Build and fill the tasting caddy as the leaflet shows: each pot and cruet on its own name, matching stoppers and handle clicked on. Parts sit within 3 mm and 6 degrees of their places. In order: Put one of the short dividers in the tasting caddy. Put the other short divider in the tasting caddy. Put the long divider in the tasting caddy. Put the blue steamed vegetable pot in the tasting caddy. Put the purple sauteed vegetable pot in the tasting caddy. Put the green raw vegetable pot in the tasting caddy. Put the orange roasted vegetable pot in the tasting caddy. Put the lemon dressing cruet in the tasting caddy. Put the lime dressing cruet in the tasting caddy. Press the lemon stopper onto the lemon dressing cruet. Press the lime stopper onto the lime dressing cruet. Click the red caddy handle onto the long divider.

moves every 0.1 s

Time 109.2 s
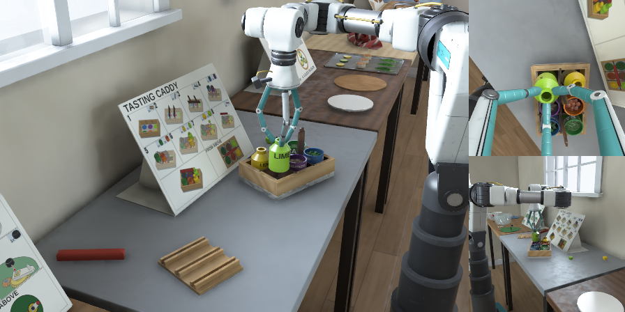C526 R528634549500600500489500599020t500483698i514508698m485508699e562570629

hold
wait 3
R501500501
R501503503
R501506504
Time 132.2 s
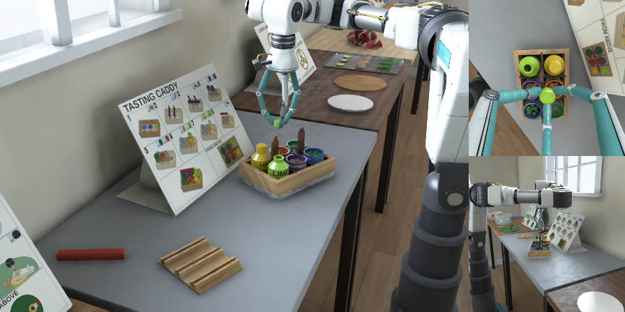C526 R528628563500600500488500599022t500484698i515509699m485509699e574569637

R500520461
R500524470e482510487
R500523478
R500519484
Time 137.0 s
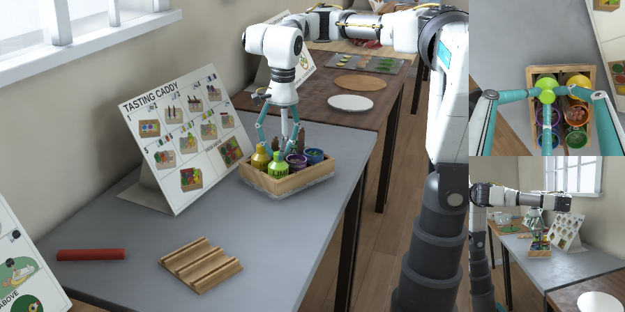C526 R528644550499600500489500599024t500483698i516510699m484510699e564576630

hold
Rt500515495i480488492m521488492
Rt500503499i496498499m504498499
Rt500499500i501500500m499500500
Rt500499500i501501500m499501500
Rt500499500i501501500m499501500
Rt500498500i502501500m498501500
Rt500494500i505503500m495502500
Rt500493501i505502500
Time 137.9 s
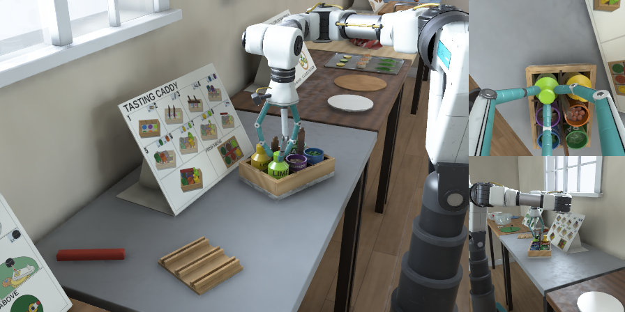C526 R528644550499600500489500599031t500479698i519512699m481511699e564576630

Rt500495501
hold
hold
R501497499
R502492499500500499500
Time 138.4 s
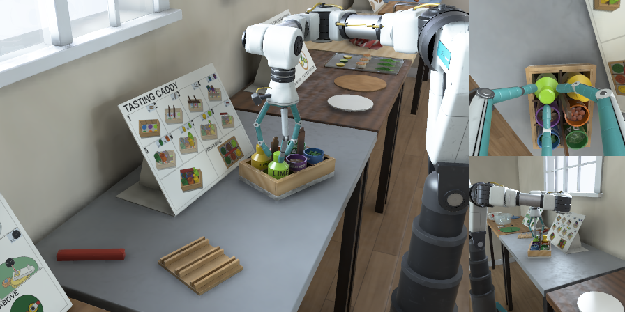C526 R528644550499600500489500599039t500474699i522513699m478513699e564576630

R502481499
R501470499
R501463498
R501462498
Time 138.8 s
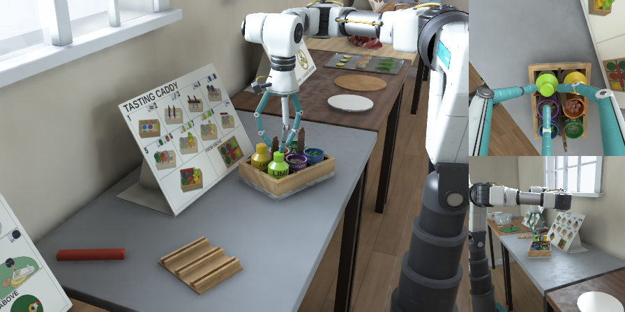C526 R528636550500600500489500599039t500474699i522513699m478513699e564573630

R501467498
R501475499
R501482499
R501489499
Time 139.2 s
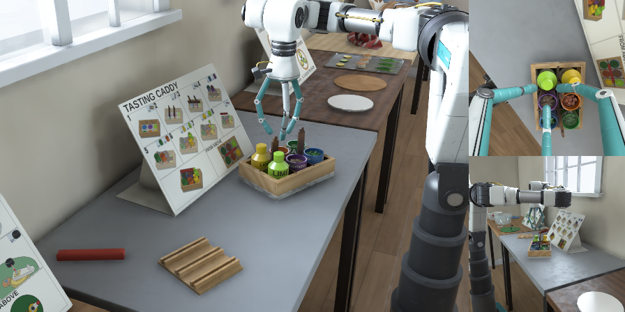C526 R528628550500600500489500599039t500474699i522513699m478513699e563570630

R501493498
hold
hold
R501499499
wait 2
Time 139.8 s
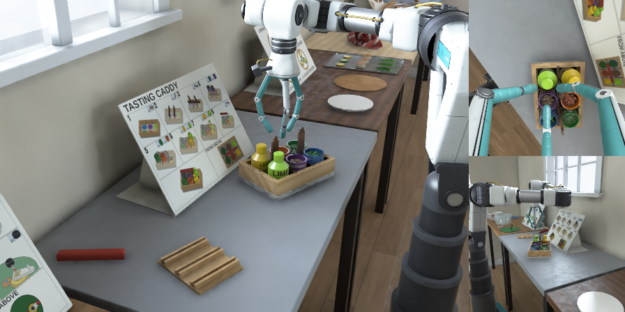C526 R528627550500600500489500599039t500474699i522513699m478513699e563569630

B501502503
B507510512
B515523528
B523536543
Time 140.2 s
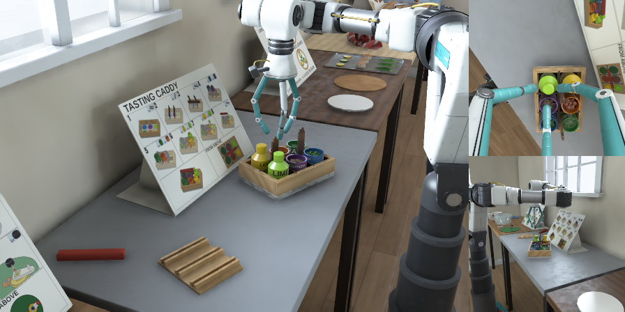C526 R524627545500600499485501599039t500474699i522513699m478513699e554569624

B529546554
B532550559
B531549559
B527542552
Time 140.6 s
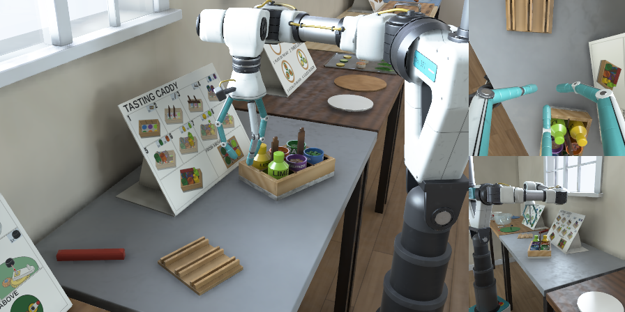C526 R505627513500600500471500596039t500474699i522513699m478513699e520569592

B521531540
B513518524
hold
hold
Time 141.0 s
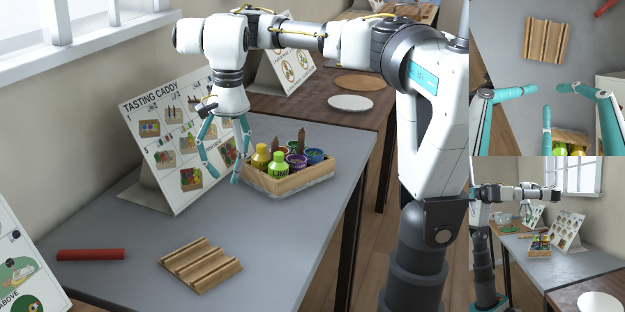C526 R496627490500600501462499593039t500474699i522513699m478513699e508569579

hold
hold
hold
hold
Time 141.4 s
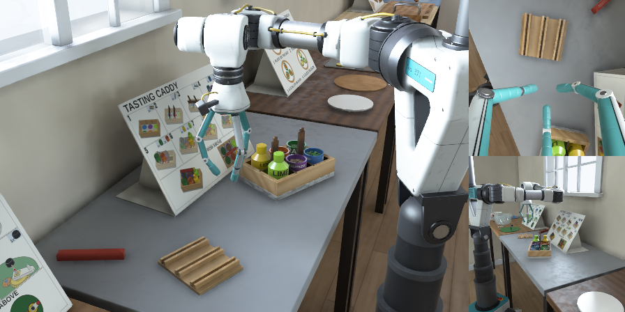C526 R496627494500600500462500593039t500474699i522513699m478513699e508569580

hold
hold
hold
hold
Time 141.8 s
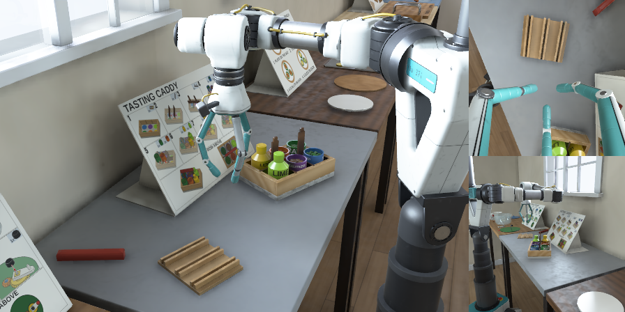C526 R496627492500600500462500593039t500474699i522513699m478513699e508569578

R495499498500501500500t500497500i503502500m497502500
R487500496500502500500t500495500i505503500m495503500
R473503493500504500500
R459506491500505500500
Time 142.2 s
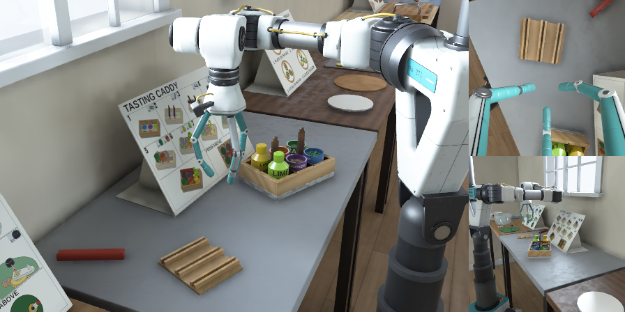C526 R493627492500600500464500593049t500469699i527515699m473515699e507569577

R445508488500507500500
R434510487500508501500
R428511485500509501500
R426512485500509501500
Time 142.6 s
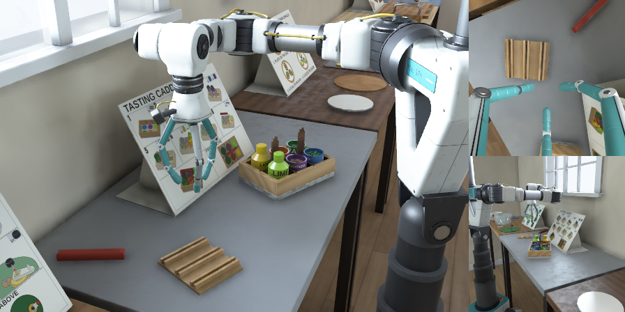C526 R474630488501600500471500596050t500469699i527516699m473515699e503571570

R425513485500510501500
R426515485500510502500
R427520485500510502500
R429525486500510502500
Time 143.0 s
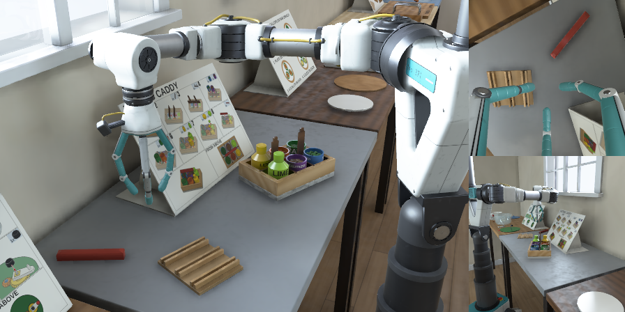C526 R453634484501600500481500598050t500469699i527516699m473515699e497572558

R433533487500509502500
R440538488500509502500
R450540490500508502500
R461536491500507502500
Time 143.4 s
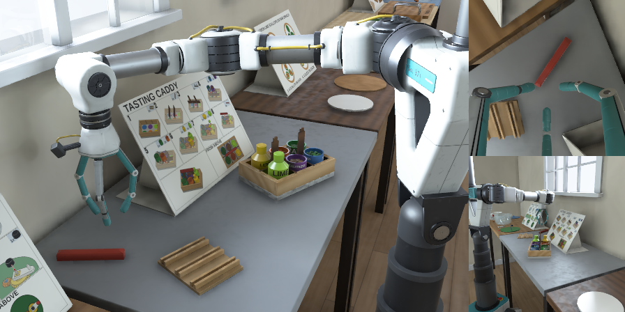C526 R430646480501600500492500600050t500469699i527516699m473515699e492575543

R472530494500505502500
R480521496500504502500
R488514497
R493509498
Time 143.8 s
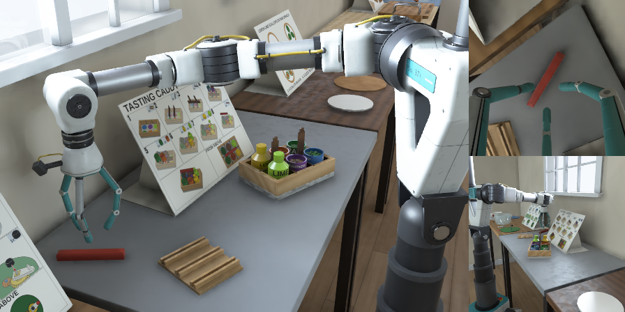C526 R422655479501600500497500600050t500469699i527516699m473515699e491578535

R497505498
hold
R500500499
hold
hold
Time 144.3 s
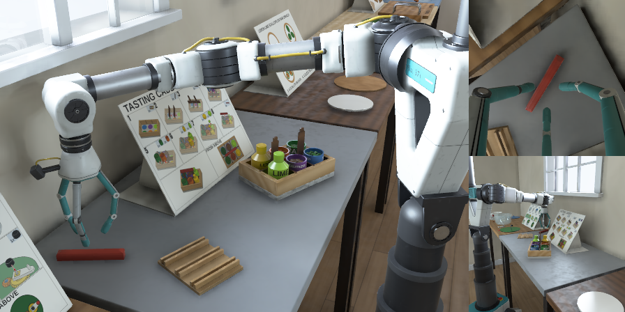C526 R421656478500600500497500600050t500469699i527516699m473515699e491579534

hold
R501504498
R501509496
R501516496501500500500
R501520496
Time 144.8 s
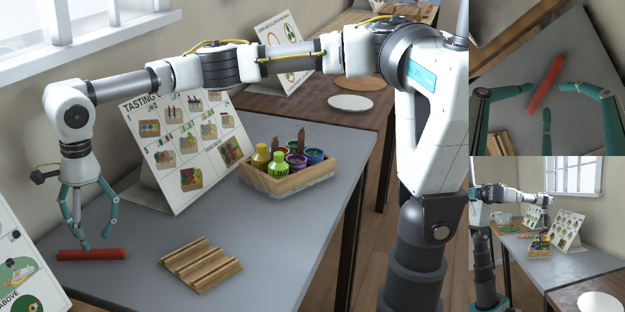C526 R421660478500600500497500600050t500469699i527516699m473515699e491580533

R501522497
R501521498t500502500i498499500m502499500
R501517499t500508500i493496500m506497500
R502512499t500511500i490494500m509495500
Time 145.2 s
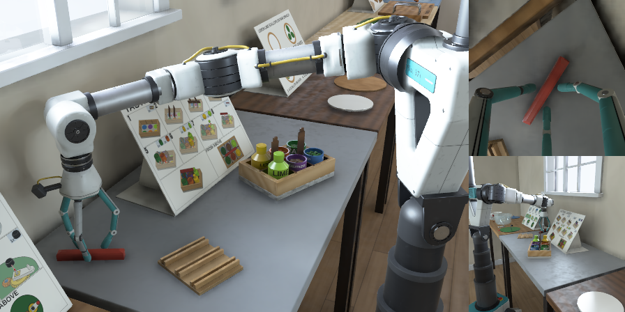C526 R421666477500600501497499600040t500474699i523513699m477513699e492583531

Rt500511500i490494500m509495500
R502503499t500511500i490494500m509495500
Rt500504500i496498500m508495500
Rt500506498i492495497m507495498
